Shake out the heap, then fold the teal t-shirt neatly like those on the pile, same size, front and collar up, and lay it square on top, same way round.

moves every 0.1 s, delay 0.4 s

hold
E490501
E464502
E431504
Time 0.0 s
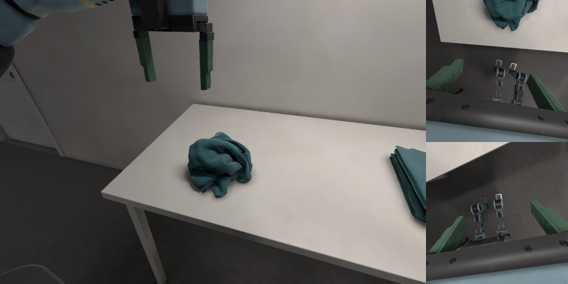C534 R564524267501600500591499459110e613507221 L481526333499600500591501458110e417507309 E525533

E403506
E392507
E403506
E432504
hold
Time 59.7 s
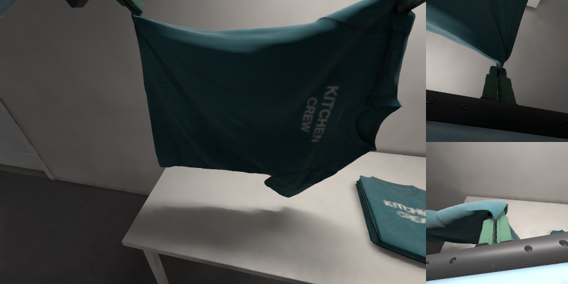C535 R588495356485552584598499518003e621520259 L456499374533554577406513531004e392523300 E511534

L500500501
R500499500
hold
hold
R500499500
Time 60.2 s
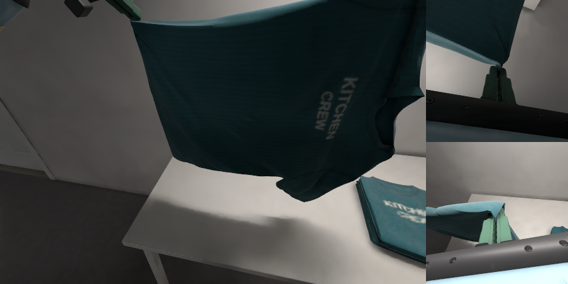C535 R588488350482554582598502520003e620516258 L454501376532554578405517527004e390525300 E511534

hold
hold
hold
E495496
E479484
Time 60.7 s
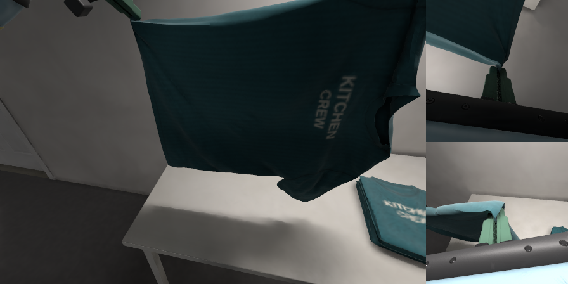C535 R588487350482554582598502520003e620516258 L454501376532554578405517527004e390525300 E511534

E459469
E451463
E463472
hold
hold
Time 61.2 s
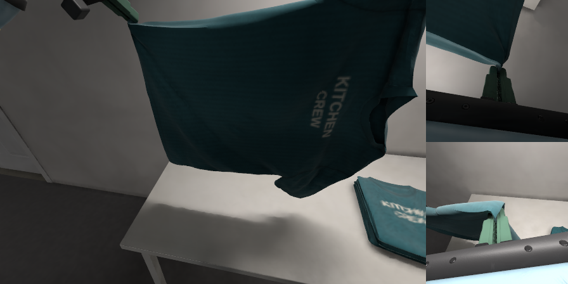C534 R585488352480554582597502522003e619516261 L451502374530554579405517525004e389525297 E510533

hold
hold
hold
hold
hold
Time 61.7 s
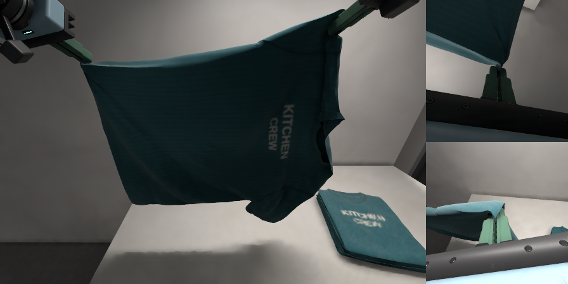C526 R562491364466554577592502539003e611519281 L426505364516554583402517508004e378528277 E500526

hold
hold
hold
hold
hold
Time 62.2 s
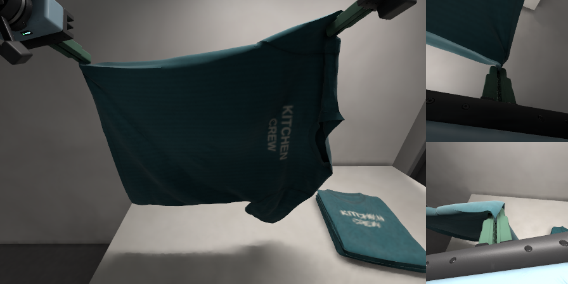C526 R562491365466554577592502539003e611519281 L426505363516554583402517508004e378528276 E500526

hold
hold
hold
hold
hold
hold
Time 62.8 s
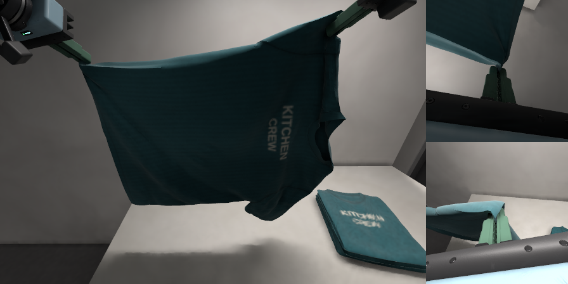C526 R562491365466554577592502539003e611519281 L426505363516554583402517508004e378528276 E500526

hold
hold
hold
hold
hold
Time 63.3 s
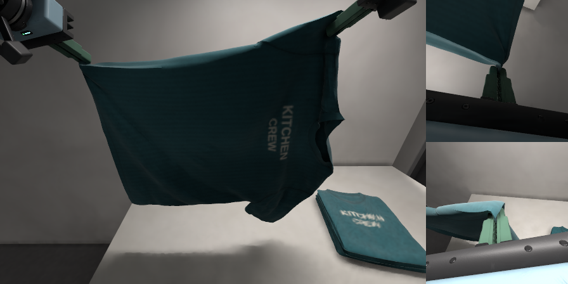C526 R562491365466554577592502539003e611519281 L426505363516554583402517508004e378528276 E500526

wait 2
B508500500
B521500500
B537500501
B549500501
B555499501
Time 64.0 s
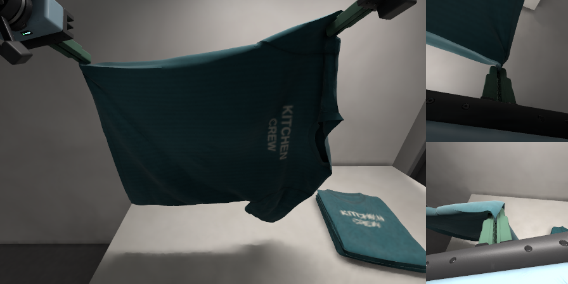C526 R562491365466554577592502539003e611519281 L426505363516554583402517508004e378528276 E500526

B555499501
B549500502
B538500501
B524500500
hold
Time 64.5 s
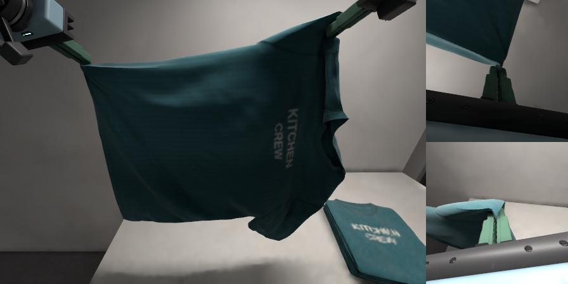C526 R562491365466554577592502539003e611519280 L426505363516554582402517508004e378528276 E500526

hold
hold
hold
hold
hold
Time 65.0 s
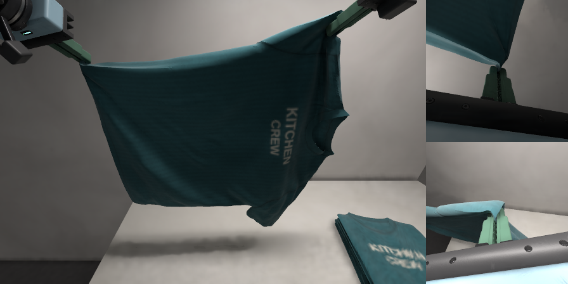C526 R562491365466555577592502539003e611519279 L426505363516554582402517508004e378528275 E500526

hold
hold
hold
hold
L500500501
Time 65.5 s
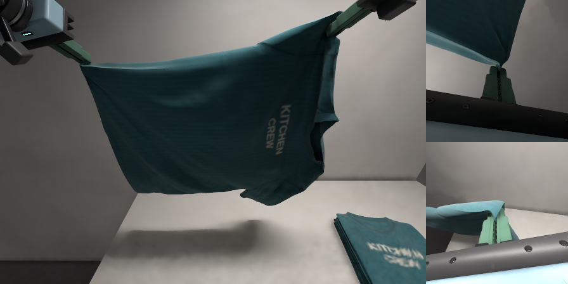C526 R562491365466554577592502539003e611519280 L426505363516554583402517508004e378528276 E500526

R500500501
hold
hold
hold
hold
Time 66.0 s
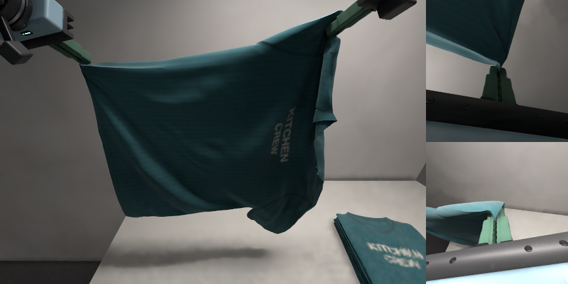C526 R562491365466554577592502539003e611519281 L426505363516554583402517508004e378528276 E500526

hold
hold
hold
hold
hold
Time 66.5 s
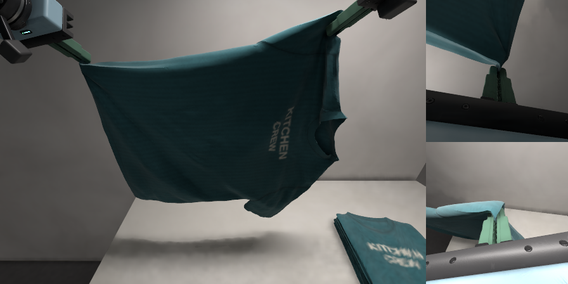C526 R562491365466554577592502539003e611519281 L426504363516554583402517508004e378528276 E500526

hold
hold
hold
hold
hold
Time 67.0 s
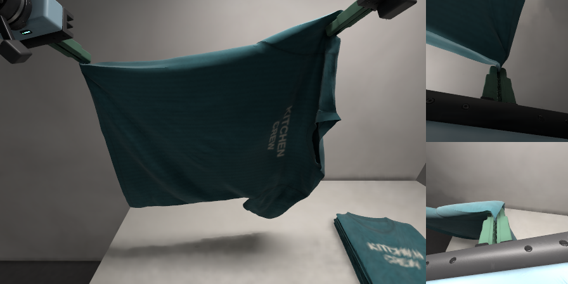C526 R562491365466554577592502539003e611519281 L426504363516554583402517508004e378528276 E500526

hold
hold
hold
hold
hold
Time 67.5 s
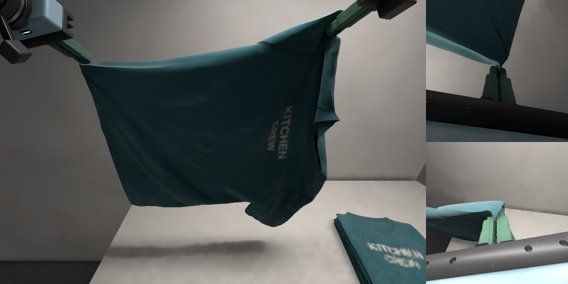C526 R562491365466554577592502539003e611519281 L426504363516554583402517508004e378528276 E500526

hold
hold
hold
hold
hold
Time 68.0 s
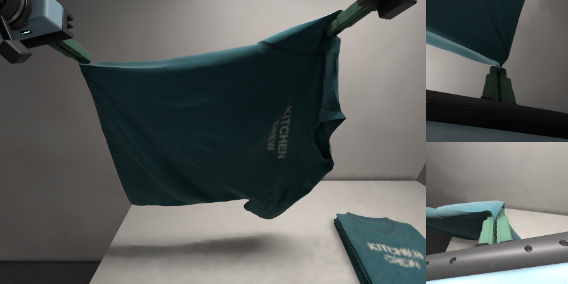C526 R562491365466554577592502539003e611519281 L426504363516554583402517508004e378528276 E500526

hold
hold
hold
hold
hold
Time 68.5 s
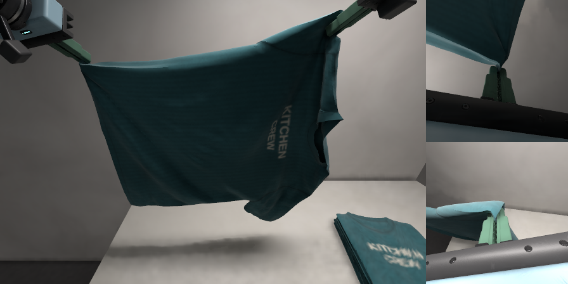C526 R562491365466554577592502539003e611519281 L426504363516554583402517508004e378528276 E500526

hold
hold
hold
hold
hold
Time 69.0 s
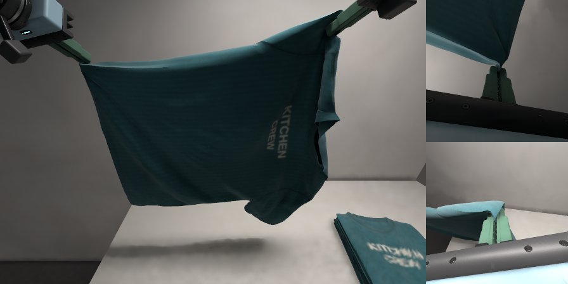C526 R562491365466554577592502539003e611519281 L426504363516554583402517508004e378528276 E500526

hold
hold
hold
hold
hold
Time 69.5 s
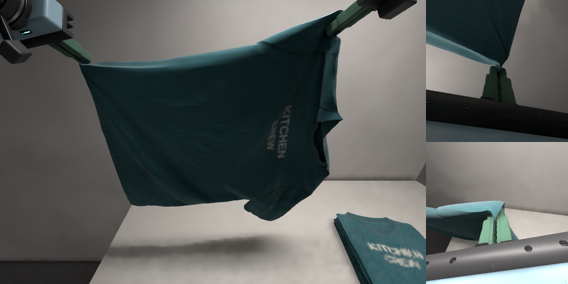C526 R562491365466554577592502539003e611519281 L426504363516554583402517508004e378528276 E500526

hold
hold
R503507513503502500500 L502506514503499500500
R506514527505503500500 L504511528505499501500
R508519535506504501500 L506515536505499501500
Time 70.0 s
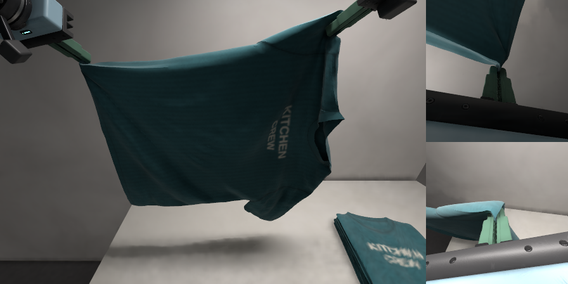C526 R562491365466554577592502539003e611519281 L426504363516554583402517508004e378528276 E500526

R508516535506504501500 L506513535506499501500
R508516533506504500500 L505512533507499501500
R507515531507503500500 L504512531507499500500
R507516532507503501500 L504513532506499500500
R507517533506504501500 L506513533506499501500
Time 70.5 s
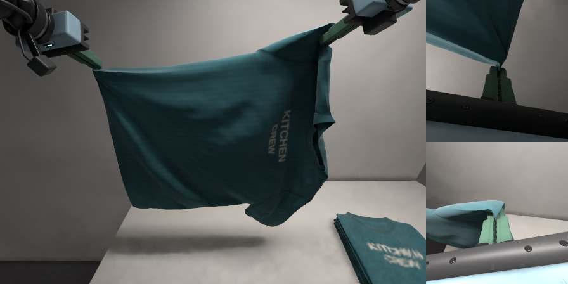C526 R564496374469549581594500535003e611523283 L427508373515550585402516508004e380530280 E500526

R508517534506504501500 L506513534506499501500
R508516533506504501500 L505513533507499501500
R508516532506504500500 L504513532507499501500
R507515532507504500500 L504513532506498501500
R507516533507504501500 L505513533506498501500
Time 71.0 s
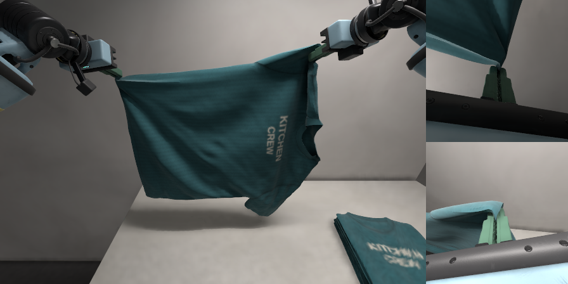C526 R567505392474540588596498529003e608530288 L430515391513540591401514508004e386535287 E500526

R507516532506504501500 L506513533506499501500
R507515529506504500500 L504512530506499500500
R506511524506504500500 L503510525506499500500
R504509517504503500500e488500506 L502506517504499501500
R503505510e493495502 L501504509
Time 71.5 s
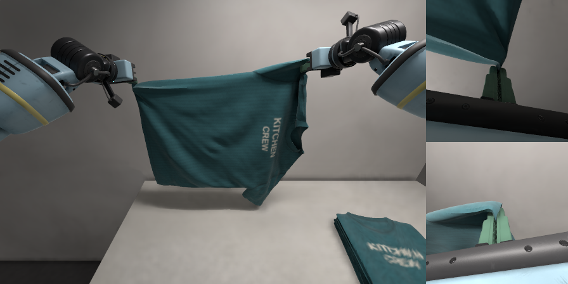C526 R571513410480529593597496522003e602535294 L433522409510530595401511507004e396540295 E500526

R502504500e503497498 L500504500e498500499
R500509492 L498509492e487504495
R498516482498498495500 L497515482497500500500e477507491
R497525474495495490500 L497525474493500500500e472510488
R497532467494494488500 L496531467492500501500e468512484
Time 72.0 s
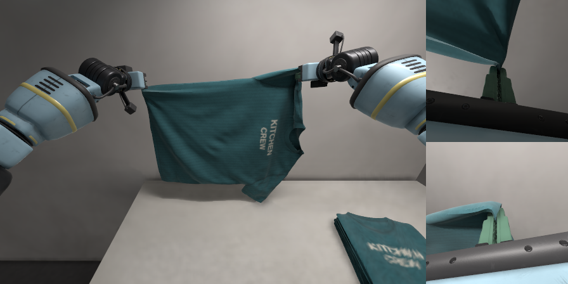C526 R574519422485522596598495517003e595537298 L435527421509522597401509507004e405543299 E500526

R497534463494494488500 L496534463492500501500e467513481
R496536461494494488500 L495536461492500501500e469513480
R495538461494494487500 L495537461491500501500e472512480
R495537461494494487500 L495536462491500501500e474510480
R496537461493494488500 L496537462491500501500e476510480
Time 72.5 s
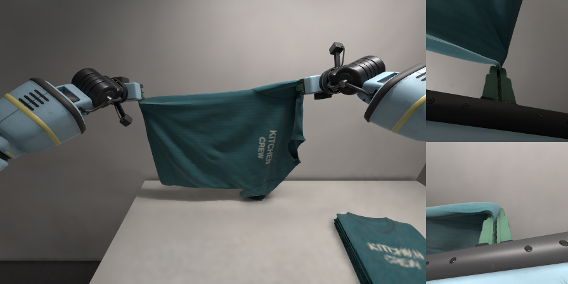C526 R573530411483529594596484523003e608540292 L433537411509529595401509506004e393547294 E500526

R497536461493494488500 L496536461491500501500e478509480
R496535461493494488500 L495535461491500501500e480508479
R496536460492495490500 L495536461490500501500e483507480
R495536460490495493500 L496536461488500501500e485505482
R496537460488495495500 L496535462487500501500e486504483
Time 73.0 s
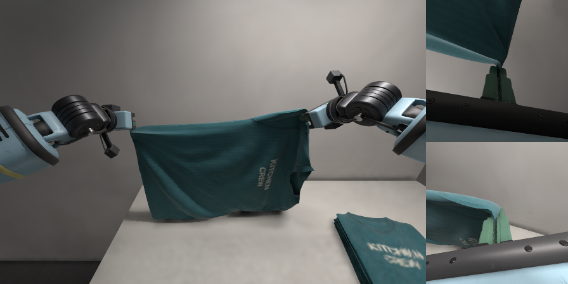C526 R571549391481543588587466535003e623545280 L431557390508543590401509505004e378553283 E500526

R496538460487495495500 L496536462487500501500e487504484
R496535460488495495500 L495534461487500501500
R495535460488496495500 L495535461487500501500
R495535460489496495500 L495534462488500501500
R496536460488495495500 L495535462488500502500
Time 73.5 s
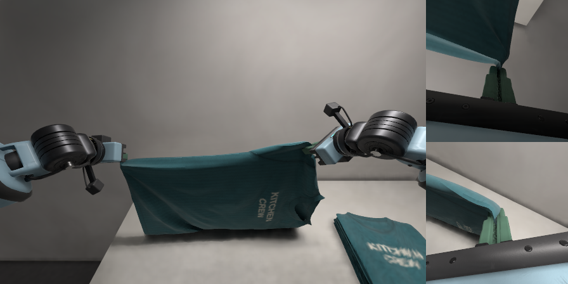C526 R569569370481559579577460549003e631548271 L429576370508559580400508504004e369557273 E500526

R497536460488495495500 L496534461487500502500
R496535460489495495500e504502491 L496534461487500501500
R496535458489495495500 L496534461488500501500
R497534457489495495500 L496533461488500501500
R497536457488495495500 L497534459488500501500
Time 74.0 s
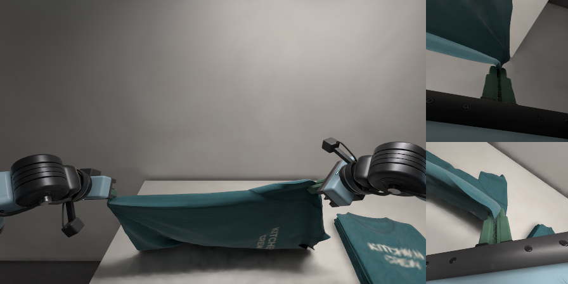C526 R566588348481576563569465563003e635551263 L426595348506575565400507502004e363560263 E500526

R497534457489495495500 L497532460488500502500
R497534456489496496500 L497533460488500502500
R498534457489496496500 L498533460488500501500e496502490
R498533457489495495500 L497532459488500501500
R497531459489495495500 L497530462489500501500
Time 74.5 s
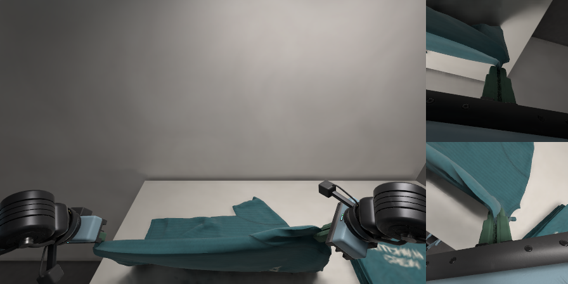C526 R565607326484588545560472575003e638555259 L424613328505588547400505501004e359563256 E500526

R498519475493497497500 L498519476493500501500
R499507492
hold
R500500500
L500500500 E500502
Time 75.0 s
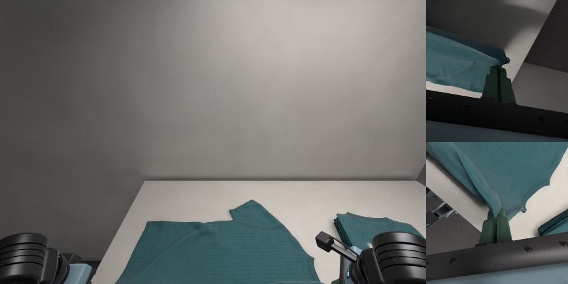C526 R564626303490596525551484585003e638560257 L423631306503596527400503500004e357565249 E500526

E500516
E500545
E500576
E500598
E500600
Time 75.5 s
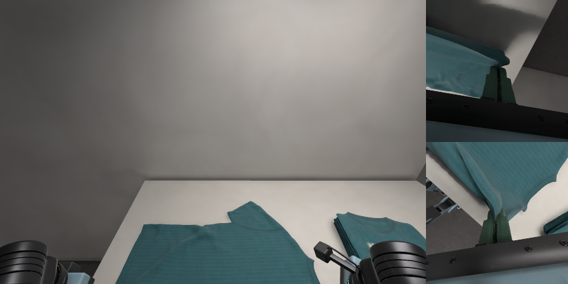C526 R563627301490597523550485585003e638560258 L423632304502597525400502500004e357565249 E500526

E500582
hold
hold
hold
hold
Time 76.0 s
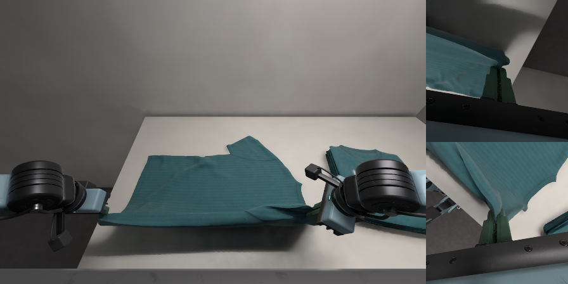C548 R563619304490597523550485586003e638551261 L422624306502597525400502500004e357556251 E500547

hold
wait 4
R501509498499499499500 L500508499498500500500
R501518496497498499500e497502506 L500517499497500500500
R500522496497498499500 L500520499497499501500
R500521496497499498500 L499519499497499501500
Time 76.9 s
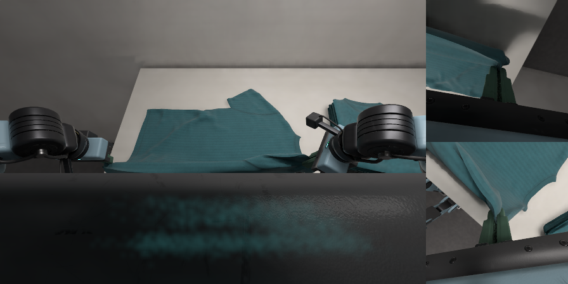C557 R563615306490597523550485586003e638548263 L422620308502597525400502499004e357553253 E500557

R500521495497499498500 L500519498496500500500
R501521495497498498500 L500520498496500500500
R500521495497498498500 L500520498497500501500
R500520496497499499500 L500518498497500501500
R500512497498499499500 L499511499
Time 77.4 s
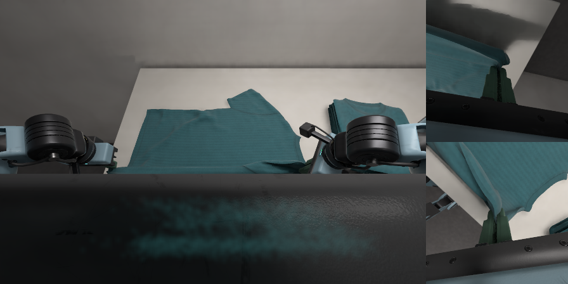C557 R563624304492598518547488587003e637550265 L422628307501598520400502499004e358556255 E500557

hold
hold
hold
hold
hold
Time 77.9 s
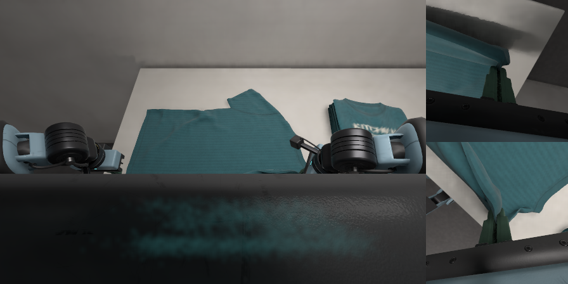C557 R563633302494599513545491589003e635554269 L422637306501599514400501499004e360559258 E500557

R501501500
hold
hold
R500500501
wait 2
B496500500
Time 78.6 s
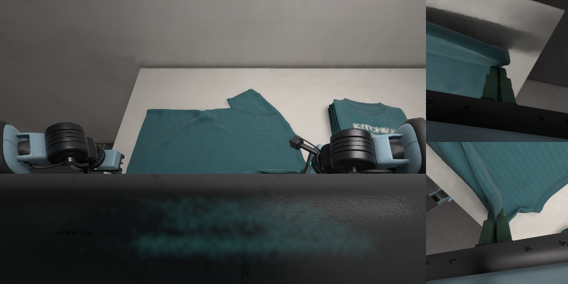C557 R563634302494599513544491589003e635554269 L422637306501599515400501499004e360559258 E500557

B483499500
B467499500
B455499499
B450499499
R500499498501500500500 B454498500
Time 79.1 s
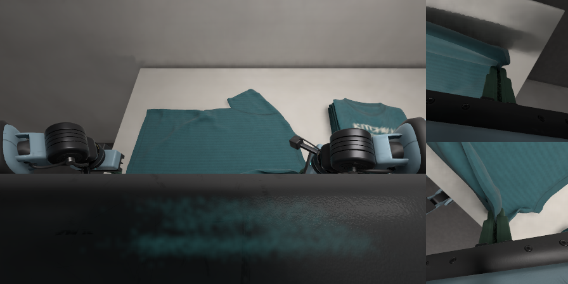C557 R563634302494599513544491589003e635554268 L422637306501599514400501499004e360559257 E500557

B466498500
B483499500
hold
hold
hold
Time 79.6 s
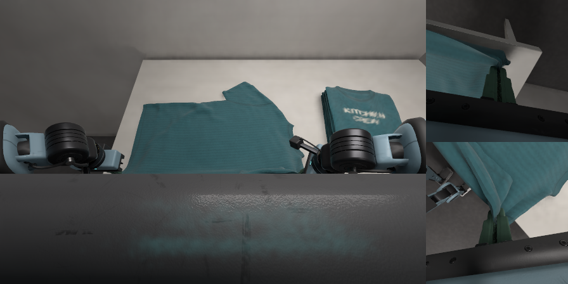C557 R563634302494599514544490589003e635554270 L422637307501599515400501499004e360560259 E500557

hold
hold
hold
hold
hold
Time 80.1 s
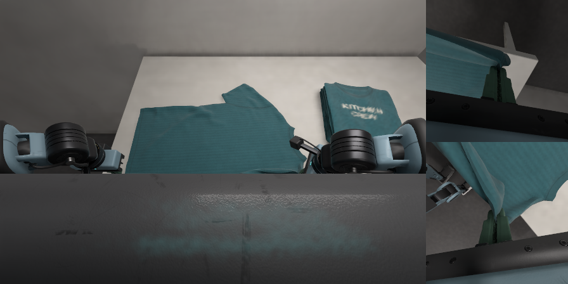C558 R563634302494599514544490589003e635554268 L422637306501599514400501499004e360559257 E500557

R500498500 L500498500
Re502503500 L500497500e498502500
Re504508501 Le496506501
Re505512503 Le495510503
Re506513502 L500499501e495510502
